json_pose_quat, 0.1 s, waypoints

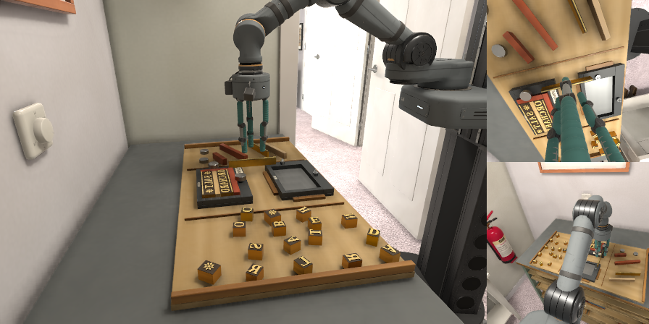R 632 187 899, -1 0 -100, -72 -70 0, 43. Base. Camera 568 1026 1182, 10 -92 -37, -99 -10 -3
{"arm": {"position": [0.632, 0.187, 0.899], "rotation": [0.000, -0.921, 0.389, 0.004], "gripper": 0.043}, "base": [0.000, 0.000, 0.000]}

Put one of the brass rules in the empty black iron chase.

{"arm": {"position": [0.631, 0.189, 0.893], "rotation": [0.005, -0.921, 0.390, 0.007], "gripper": 0.025}}
